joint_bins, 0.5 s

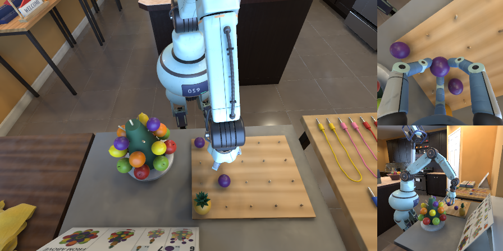R joints 5 41 97 9 49 -28, 444 -16 835, -24 12 -96, 94 29 -20, 35, tips 0 -26 146, 22 13 146, -22 13 146. Torso joints 278. Base. Camera 721 -166 1426, -60 10 -80, 25 97 -7

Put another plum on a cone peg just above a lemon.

173 65 191 180 114 76 37 128 128 128 129 128 129 128 128 128 128 128 128 128
